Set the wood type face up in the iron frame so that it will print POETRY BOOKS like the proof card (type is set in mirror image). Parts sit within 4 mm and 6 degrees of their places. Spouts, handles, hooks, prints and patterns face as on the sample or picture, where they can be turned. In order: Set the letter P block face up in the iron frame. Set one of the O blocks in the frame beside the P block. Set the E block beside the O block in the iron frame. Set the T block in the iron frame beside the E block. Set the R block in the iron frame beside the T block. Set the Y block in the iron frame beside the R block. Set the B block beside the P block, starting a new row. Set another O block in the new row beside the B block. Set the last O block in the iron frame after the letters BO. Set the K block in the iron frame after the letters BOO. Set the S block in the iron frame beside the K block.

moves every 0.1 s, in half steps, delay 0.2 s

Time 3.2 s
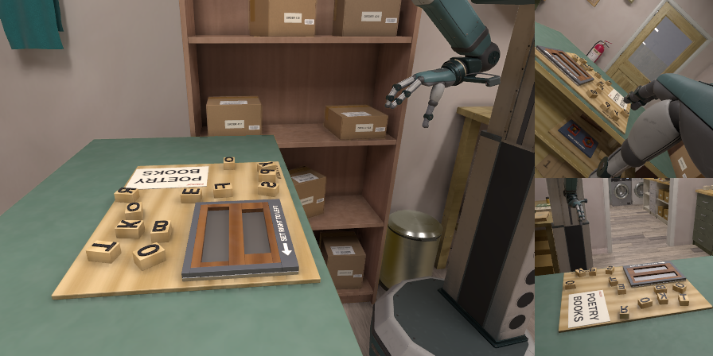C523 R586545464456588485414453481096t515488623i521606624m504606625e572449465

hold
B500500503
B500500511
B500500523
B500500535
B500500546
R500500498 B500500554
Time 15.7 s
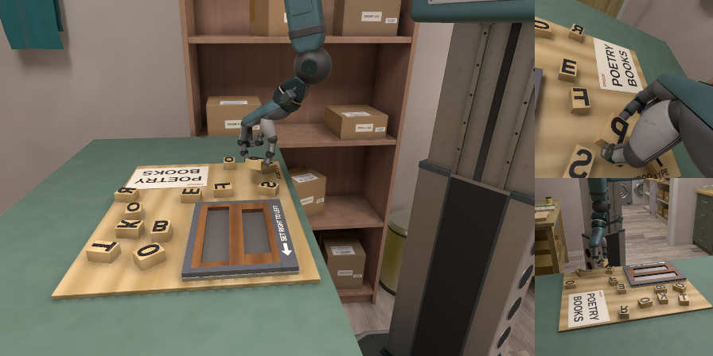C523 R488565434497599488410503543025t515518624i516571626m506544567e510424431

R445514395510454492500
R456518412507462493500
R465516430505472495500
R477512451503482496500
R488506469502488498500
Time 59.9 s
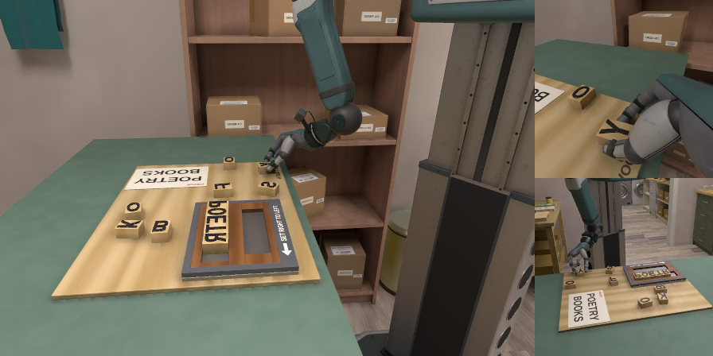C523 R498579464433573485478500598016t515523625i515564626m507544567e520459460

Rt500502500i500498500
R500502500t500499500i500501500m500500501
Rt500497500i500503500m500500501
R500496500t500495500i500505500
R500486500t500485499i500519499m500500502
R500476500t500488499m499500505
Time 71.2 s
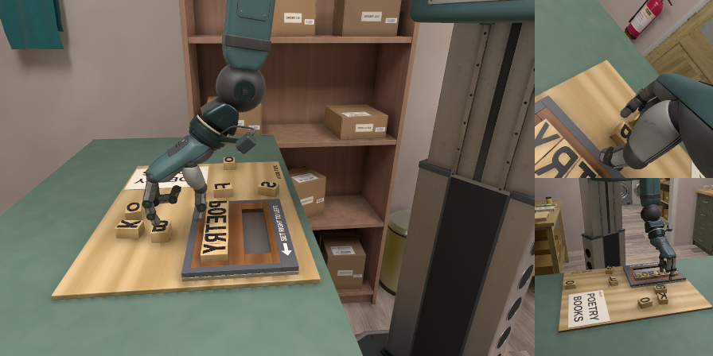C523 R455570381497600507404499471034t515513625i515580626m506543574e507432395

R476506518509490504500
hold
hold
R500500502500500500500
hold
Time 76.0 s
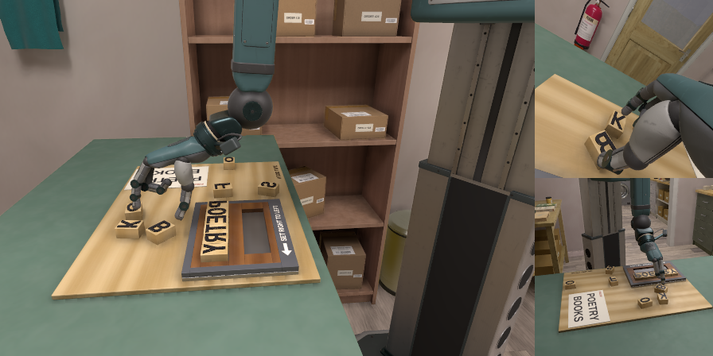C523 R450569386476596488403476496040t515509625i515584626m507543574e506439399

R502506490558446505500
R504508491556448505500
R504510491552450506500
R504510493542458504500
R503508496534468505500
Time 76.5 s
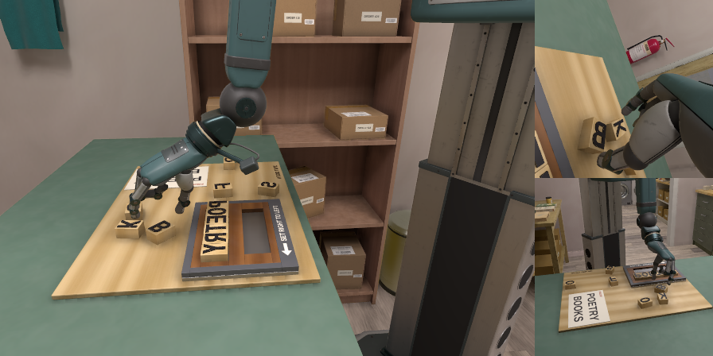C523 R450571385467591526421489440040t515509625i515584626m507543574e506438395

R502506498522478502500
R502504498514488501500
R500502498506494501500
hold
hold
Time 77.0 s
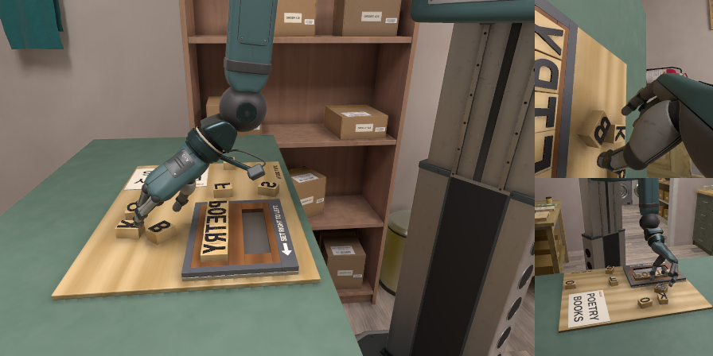C523 R450572385459584536434500425040t515509625i515584626m507543574e507439394

hold
R500506500t501503500i500496500
R500514500
R500518500i500496500
R500518500502498500500t500503500i500495500
R502518498t500503500i500495500
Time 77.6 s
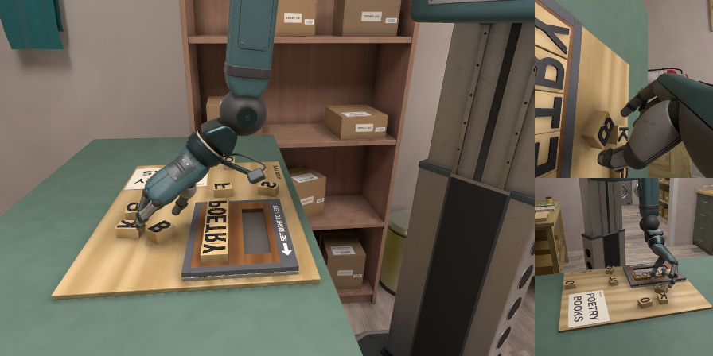C523 R450574385459584536433500425036t515511625i515580626m507543574e506442393

R502516498500500500500t500503500i500495500
R500510500t500504500i500494500
Rt500504500i500494500
R500502500t500504500i500494500
R500502500498502500500t500505500
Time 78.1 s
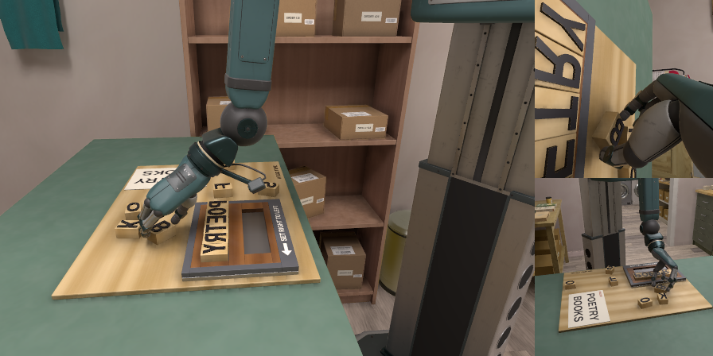C523 R450578385459583537434500425027t515516625i515572626m507543574e506445393

R498502500493510493500t500504499i500495499
R498500502485518485500t501506499i501494498m500500497
R496498501478528479500t501505499
R496498501474536477500t501507499i501492499m500500497
R495498503472538478500i500493499m500500497
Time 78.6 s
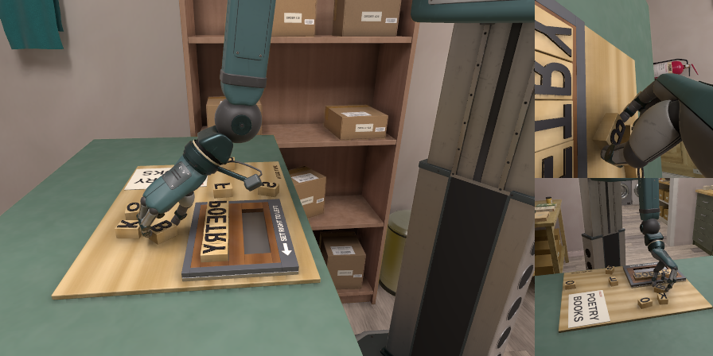C523 R450578385472590532425500434025t515517624i515570625m507543572e506443394

R497500504471540482500
R497500504470542486500m500500497
R497500504472542488500
R499500504471540490500
R501502504471540492500
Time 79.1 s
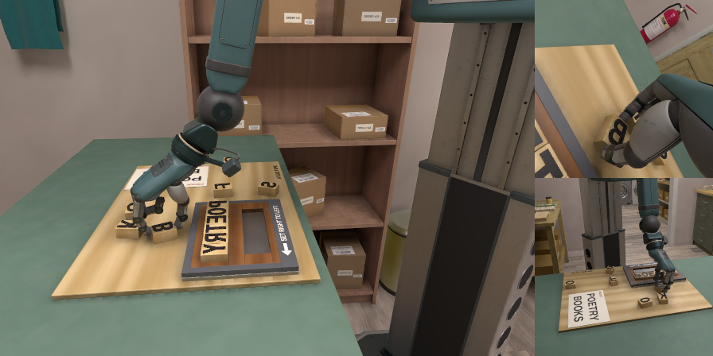C523 R450578385496599511405499467025t515517624i515570625m507543568e506442397

R501502504471542494500m500501499
R501502504472540497500
R501502504478530500500
R502500502484522501500
R502490502
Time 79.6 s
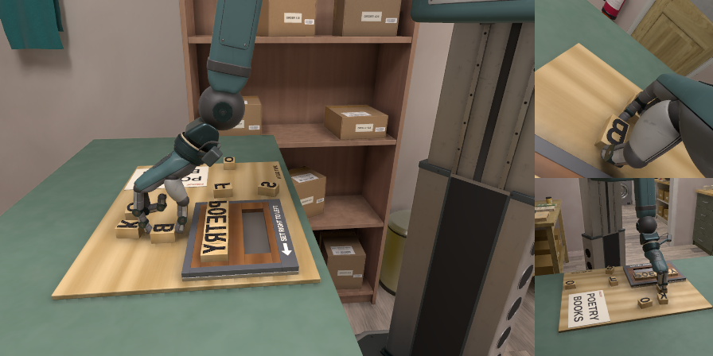C523 R451578385500599486400500503025t515517624i515570625m507544566e505442399

R502478500
R502464500
R507454504
R524456511503498496500
R547464519507494495500
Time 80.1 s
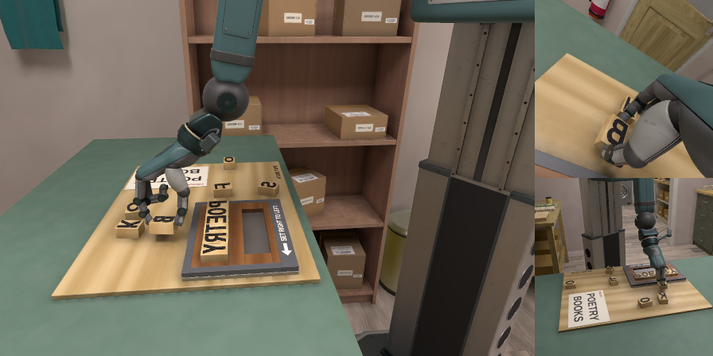C523 R452571385498598483400500508025t515517624i515570625m507544566e506435399

R574476529509492494500
R597486537512490492500
R604498541512490492500
R600508540512490492500
R585516535510492492500
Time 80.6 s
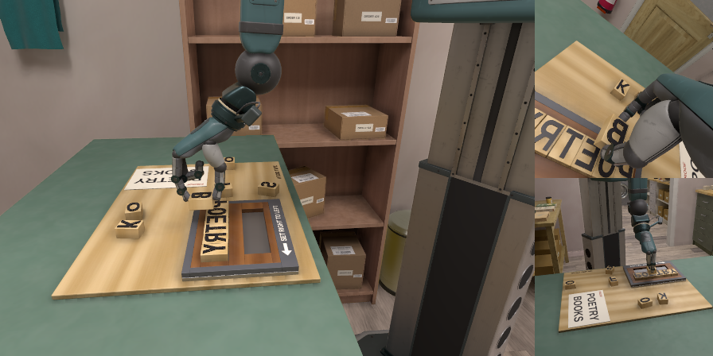C523 R473565394505600492400505501025t515517624i515570625m507544566e508424403

R568516528507494493500
R546514517505496495500
R526508511503498496500
R511504506
R504502503500500498500
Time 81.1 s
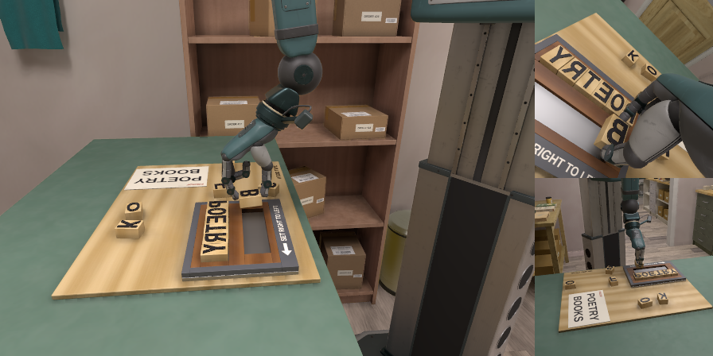C523 R489569400510599498401510496025t515517624i515570625m507544566e508425406

hold
hold
R498504500
R498512502500502500500
R498518502
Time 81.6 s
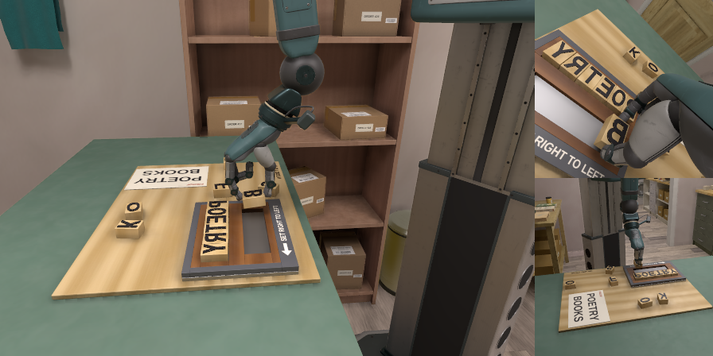C523 R490569401511599498401511496025t515517624i515570625m507544566e507426406

R498520502
R500516500
R500512500
R498506502
R496504501500500502500
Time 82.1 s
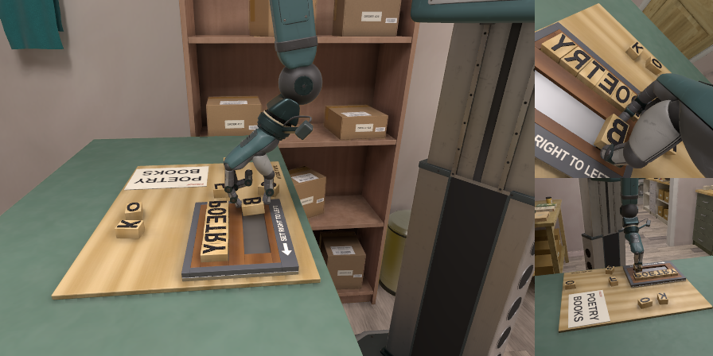C523 R489574401511599498401511497025t515517624i515570625m507544566e506430406

R500506502500500508500
R506508501499500514500
R506508501499500514500
R504506503500500510500
R504502503501500506500
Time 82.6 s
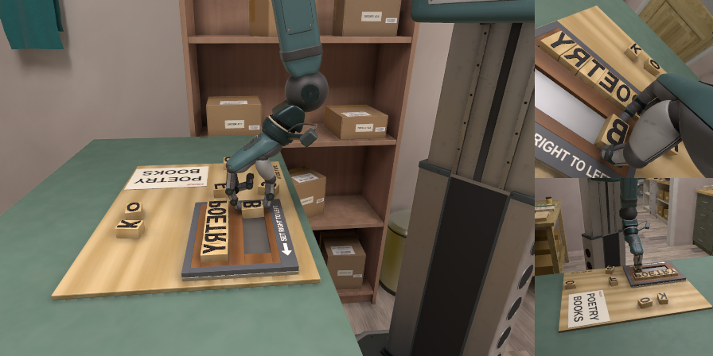C523 R489575401503600498400503497025t515517624i515570625m507544566e506434406

R502500500
hold
Rt499507499i501493499
R500500500t499505499i501495499
R500502500t500502500i500498500
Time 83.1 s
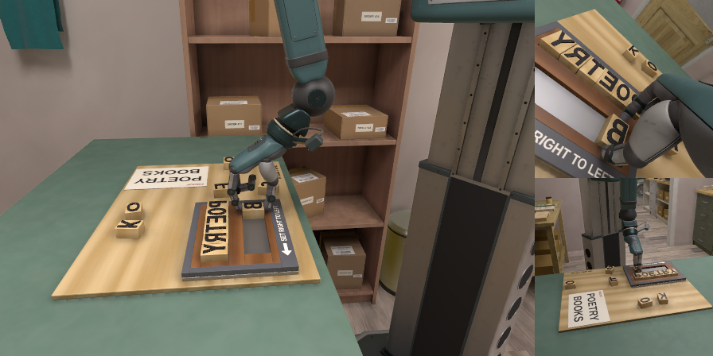C523 R490576402500600498400500497025t515517624i515570625m507544566e505436407

Rt501499500i500501500
R500500500t501497500i500503500
R500496500t500495500i500505500
R500488500t500489500i500514500m500499503
R500482502t500494500i500512500m500499505
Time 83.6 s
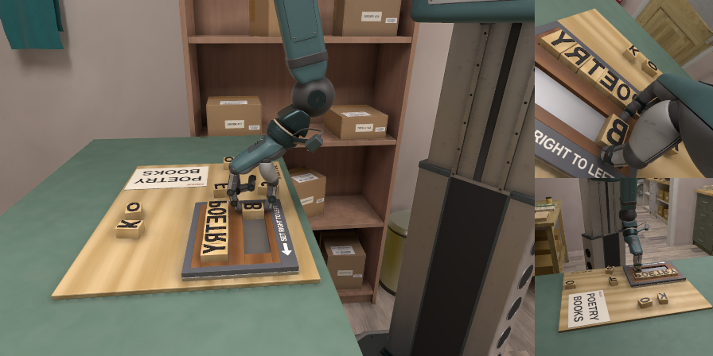C523 R490576402500600498400500497030t515514624i515573626m507544566e505436407

R498478508498506500500t500498500i500507500m500500506
R498476520496512501500t500502500
R493476546489528506500m499500503
R488480573484544509500
R482480600479556512500m500500501
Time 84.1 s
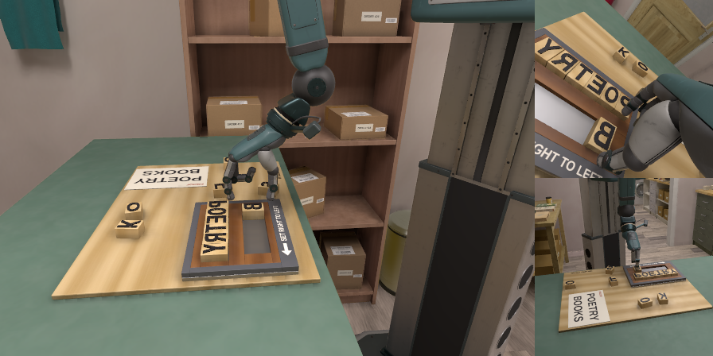C523 R489570406498600494400498508040t515509624i515584626m506544573e506431411

R481482619474566517500
R481488627472568519500
R483494629473566521500
R482502631475564526500
R485512629475562526500
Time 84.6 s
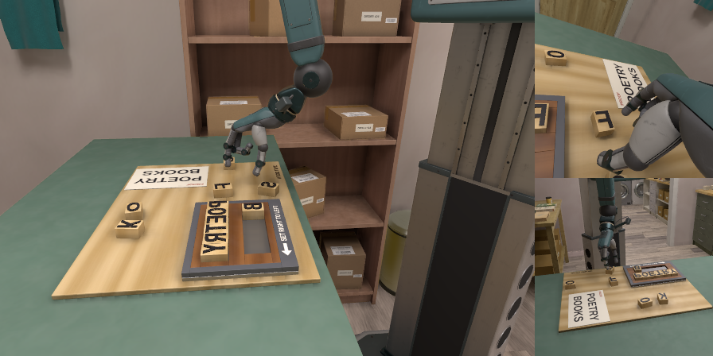C523 R482566436473594478423493563040t515509624i515584626m506544574e509432435

R486520622475556526500
R488524612479550526500
R490524594483540523500
R492520574486530518500
R496514552492520511500
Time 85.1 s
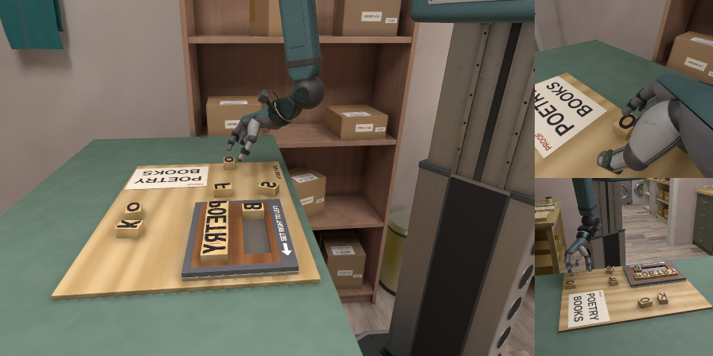C523 R477570466442579479463498593040t515509624i515584626m506544574e516443454

R498508532495512507500
R501504516
hold
hold
hold
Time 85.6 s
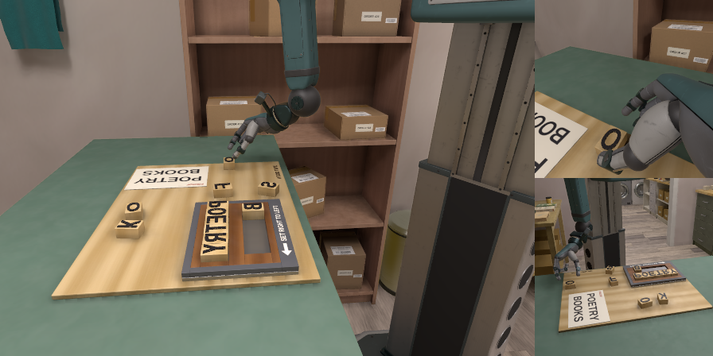C523 R476572474435574482473500596040t515509624i515584626m506544574e518447458

R494508499t500505500i501497500
R486516497500498500500
R487520495i500497500
R491522496500498500500t500504500i500496500
R494518499i500495500
R500514500t500503500i500495500
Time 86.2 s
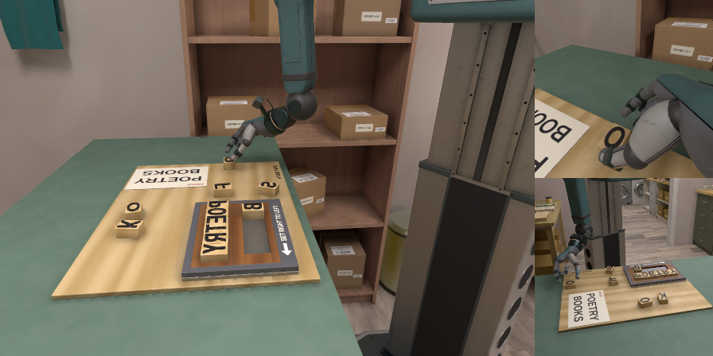C523 R473575473435574481472500596034t515514624i515581626m506544574e517451456

R500508500t500504500i500494500
R500504500502498498500t500504500i500494500
R498502500505490487500t500504500i500493500
R496498501509482473500t500501500i500496499
R494496501516470462500t500505499i500494498m500500497
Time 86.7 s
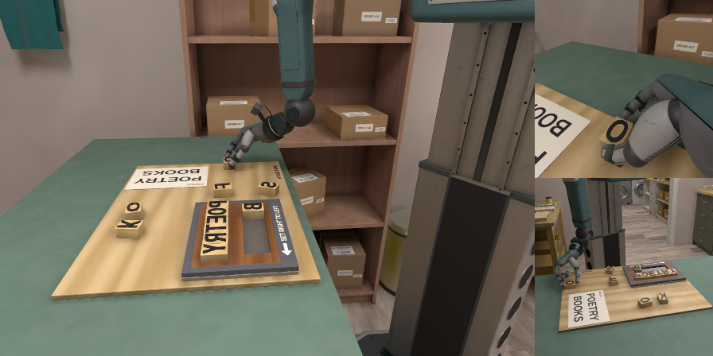C523 R473578473437575481470500595026t515518625i515574626m506544574e517452456

R492496500521462457500
R492496498522458460500t500507499i501494499m500500497
R493498496523456466500m500500497
R493498496524454470500
R493498496526452472500m500500497
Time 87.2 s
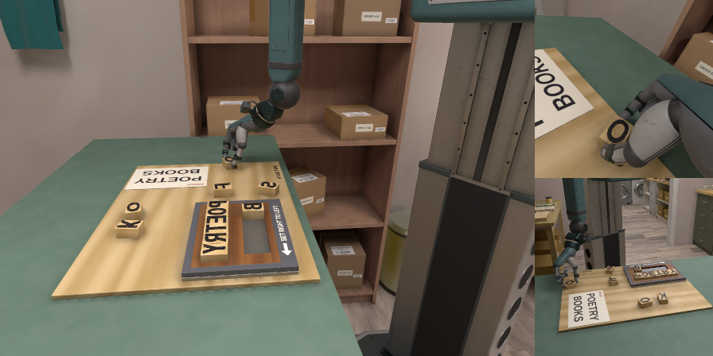C523 R473578473473594481441499581025t515518624i515572625m507544571e516442455

R493500496527452477500
R495500495529452479500
R497500493530452483500
R498502491529454485500
R499502494525462489500
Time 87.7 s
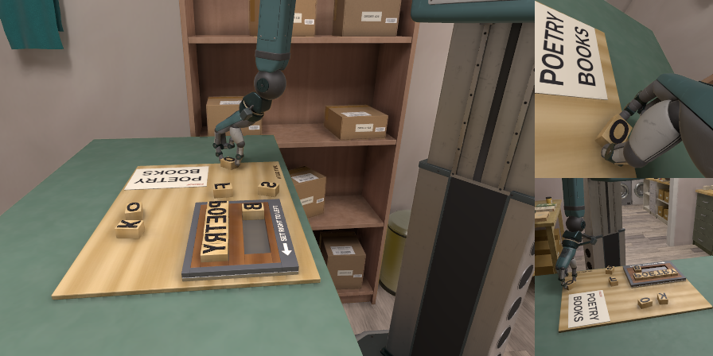C523 R472578473500600501412500547025t515519624i515572625m507544567e515439452

R501500496518474493500
R500490498509486498500
R500478498
R500462498
R502454492
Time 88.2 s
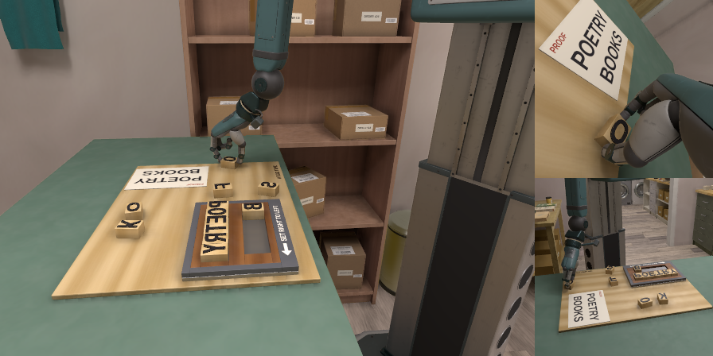C523 R472577472505598519403500523025t515519624i515572625m507544567e515437451

R505456474498498500500
R511464453496496499500
R517470426494492499500
R521474402492490498500
R526480387493488496500
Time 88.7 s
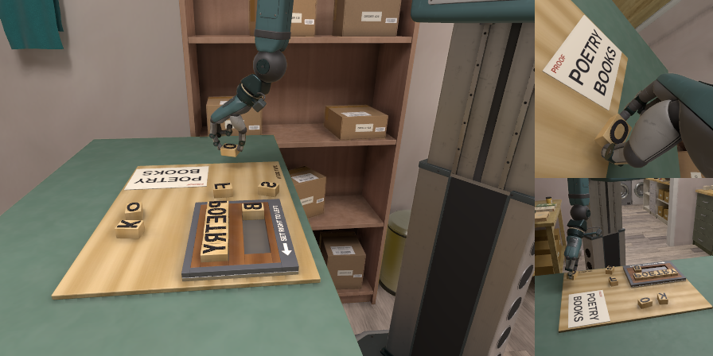C523 R474566465504598517402501521025t515519624i515572625m507544567e514425445

R528486379491484496500
R526492377491482496500
R527498375491482496500
R527506373491480496500
R527514375493480495500
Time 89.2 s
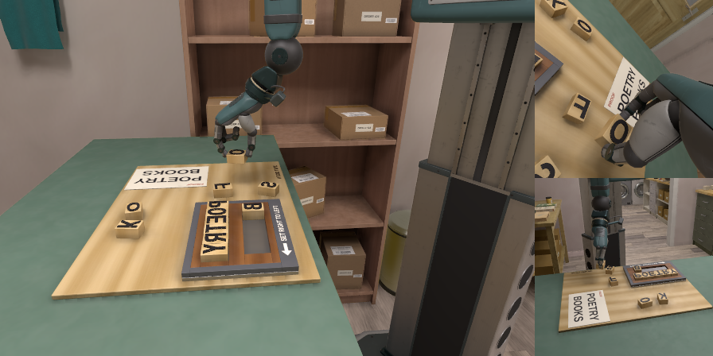C523 R481562434505599511400505506025t515519624i515572625m507544567e511420427

R525520381493480495500
R524524389493480495500
R521522404495482495500
R515518423496486497500
R510512449496490497500
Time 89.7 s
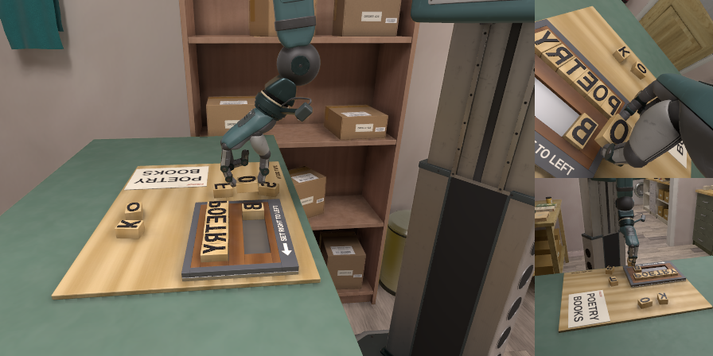C523 R488567403508599506401509487025t515519624i515572625m507544567e508424405

R508508469
R503502484498498500500
hold
hold
R500500498
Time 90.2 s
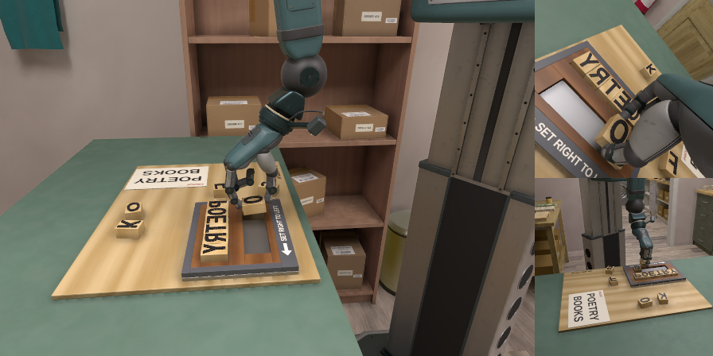C523 R490569393510599505402510481025t515519624i515572625m507544567e508425399

hold
hold
R500506500
R502514500
R500520500
R500522500
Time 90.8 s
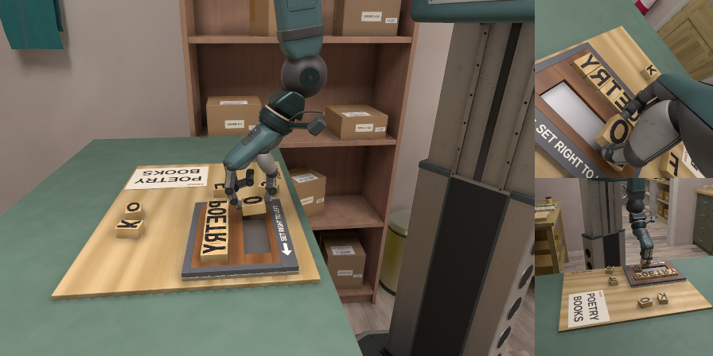C523 R491570393509599504402510481025t515519624i515572625m507544567e508427399

R500516502
R500510502
R498506502
R496504501500498502500t502506499m500500499
R500506502500498508500
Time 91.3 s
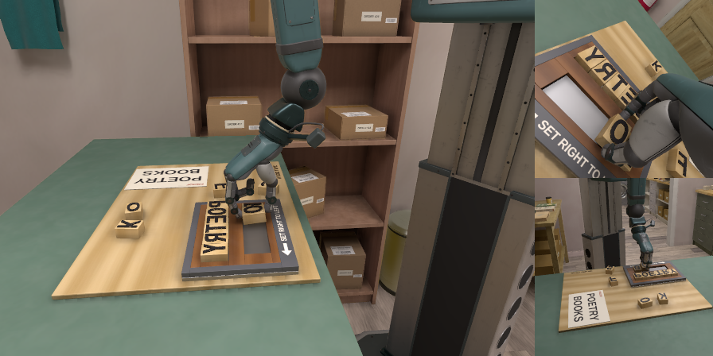C523 R491574393510599505402510481025t515519624i515572625m507544567e507431399

R506508503497500514500
R507508504497500514500
R506506503498500510500
R502504502499500506500
hold
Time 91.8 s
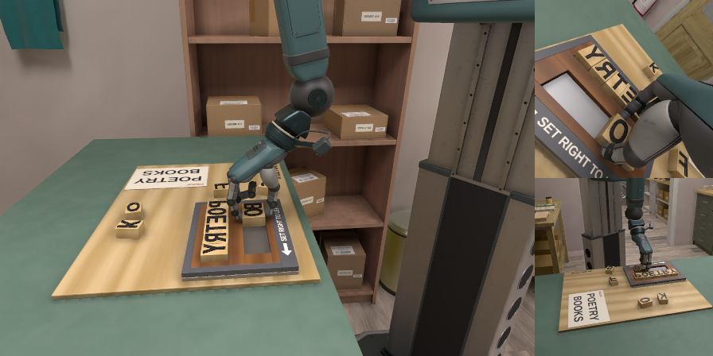C523 R491576394501600504402501480024t516519624i515572625m507544567e506436399

R500500500
hold
Rt500504500i500496500
Rt500502500i500499500
R500502500t500499500i500501500
